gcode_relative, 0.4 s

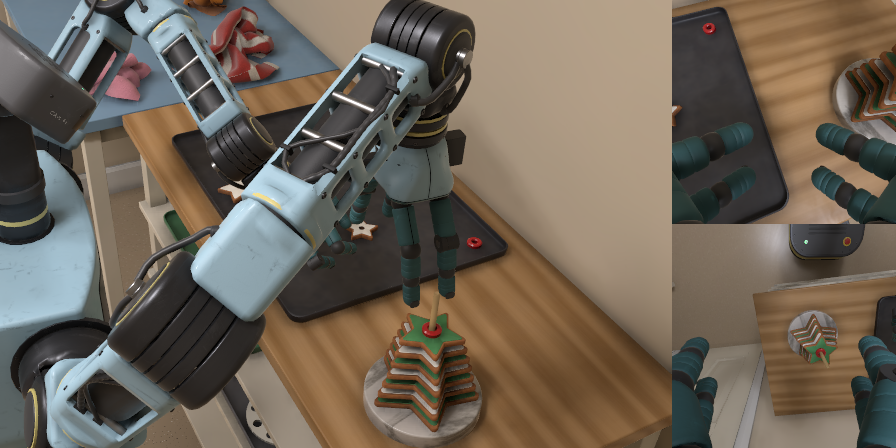R 398 -259 370, 0 0 -100, 0 100 0, 112, tips 19 -66 131, 19 66 131, -19 66 131, -19 -66 131. L 461 21 136, 60 -17 -78, -26 -97 1, 41, tips 19 29 113, 19 -28 113, -19 -29 113, -19 29 113. Base. Camera 73 -852 912, 31 73 -61, 93 -37 4

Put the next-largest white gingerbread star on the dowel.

T1 G91 G1 X-0.1 Y0.4 Z0.1
T2 G91 G1 X-8.7 Y91.3 Z-23.5 A-0.1 B0.3 C10.7 S41.0
